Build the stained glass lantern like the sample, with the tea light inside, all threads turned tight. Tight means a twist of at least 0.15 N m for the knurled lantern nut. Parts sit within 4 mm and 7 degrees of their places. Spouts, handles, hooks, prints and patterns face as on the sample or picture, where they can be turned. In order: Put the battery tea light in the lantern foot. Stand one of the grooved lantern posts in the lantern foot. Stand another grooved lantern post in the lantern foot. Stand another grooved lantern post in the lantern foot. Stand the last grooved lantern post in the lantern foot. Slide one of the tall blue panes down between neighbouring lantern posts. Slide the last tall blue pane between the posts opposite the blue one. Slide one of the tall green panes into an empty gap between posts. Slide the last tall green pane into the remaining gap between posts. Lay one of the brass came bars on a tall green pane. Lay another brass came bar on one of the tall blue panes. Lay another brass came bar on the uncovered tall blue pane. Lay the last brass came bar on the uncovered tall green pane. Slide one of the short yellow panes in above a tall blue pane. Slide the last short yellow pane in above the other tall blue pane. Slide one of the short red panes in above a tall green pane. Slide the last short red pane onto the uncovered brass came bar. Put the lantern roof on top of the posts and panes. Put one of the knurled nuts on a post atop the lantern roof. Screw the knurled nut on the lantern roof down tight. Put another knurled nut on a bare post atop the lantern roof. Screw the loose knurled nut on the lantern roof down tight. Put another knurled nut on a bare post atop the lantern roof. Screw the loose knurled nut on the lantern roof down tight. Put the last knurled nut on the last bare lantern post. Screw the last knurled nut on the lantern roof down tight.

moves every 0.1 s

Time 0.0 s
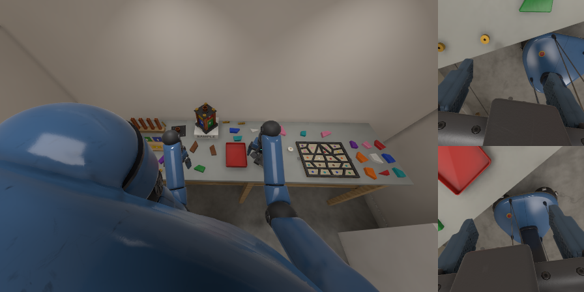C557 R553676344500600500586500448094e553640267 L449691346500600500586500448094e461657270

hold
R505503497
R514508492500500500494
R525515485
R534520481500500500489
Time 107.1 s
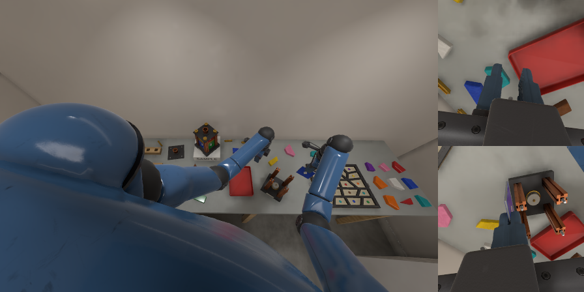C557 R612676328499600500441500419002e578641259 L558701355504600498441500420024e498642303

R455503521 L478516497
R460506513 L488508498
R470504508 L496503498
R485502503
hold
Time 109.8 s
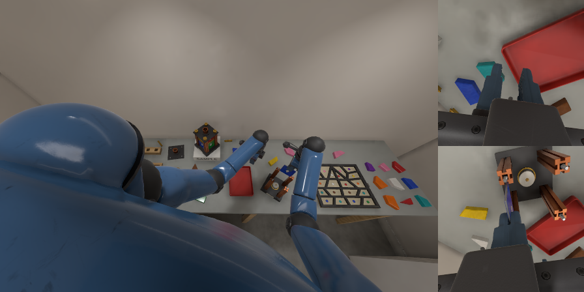C557 R597687333498600502440500420002e570643259 L554704354504600498441500420024e494645301

hold
hold
hold
R499504500499500499500
R499509500499500498500
R499515500499500498500
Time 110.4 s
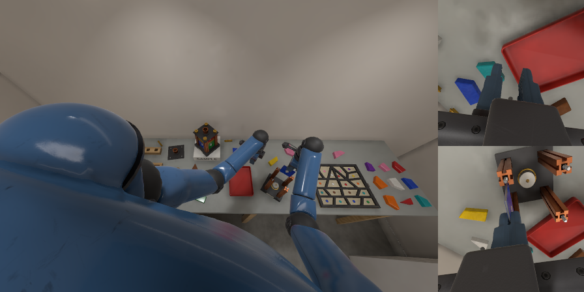C557 R597689333499600501440500420002e570643259 L554704354504600498441500420024e494645301

R499522500
R500530500
R500537499
R500540499
R500539500
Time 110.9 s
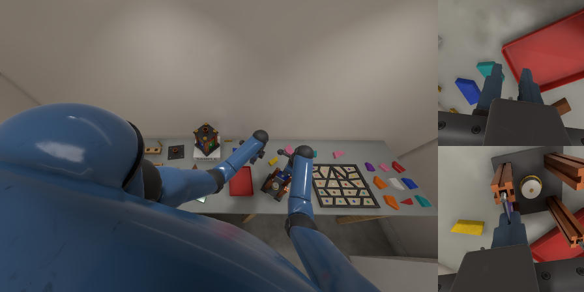C557 R597706333499600500440500420002e570644258 L554704354504600498441500420024e494645300

R500530500
R500520500
R500513499
R500508499
hold
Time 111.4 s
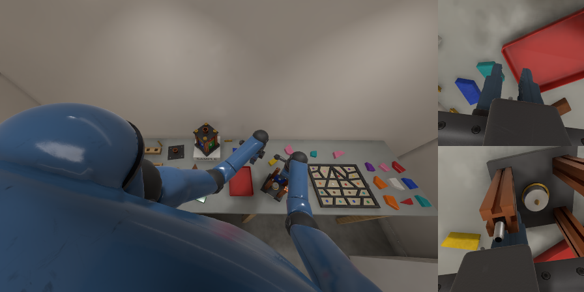C557 R597718333500600500440500420002e570643259 L554704354504600498441500420024e494645300

hold
R500500500500500500512
hold
hold
hold
hold
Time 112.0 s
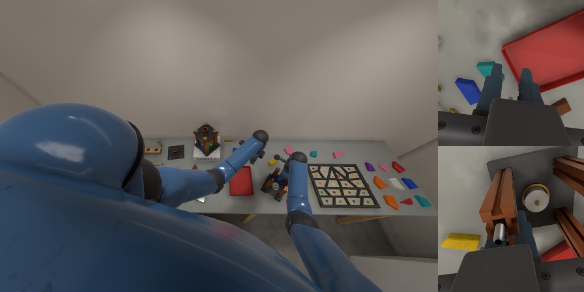C557 R597718333500600500440500420014e570643260 L554704354504600498441500420024e494645301

hold
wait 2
R500488500 L491496492500502500500
R500473500 L482491484501505501500
R500459499 L472488475501507502500
R499450497500500500503 L467485470501509502500
